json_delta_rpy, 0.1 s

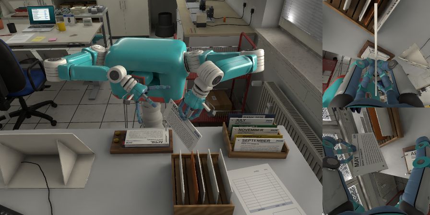R 408 131 999, 15 80 -58, -82 -23 -53, 126, tips 0 -94 107, 95 0 109, 0 95 109, -95 0 109. L 468 260 1003, -3 -38 -93, 100 2 -4, 4, tips 0 8 122, 10 0 122, 0 -10 122, -8 0 122. Base. Camera 1230 325 1583, -80 -17 -57, -19 98 -2

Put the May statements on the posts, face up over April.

{"right": {"position": {"x": 1.2, "y": 2.3, "z": 0.8}, "rotation": {"roll": 1.5, "pitch": -1.3, "yaw": 1.7}}, "left": {"position": {"x": -6.4, "y": -2.3, "z": -0.2}, "rotation": {"roll": -1.5, "pitch": -2.5, "yaw": -6.6}, "grip": 0.00}}
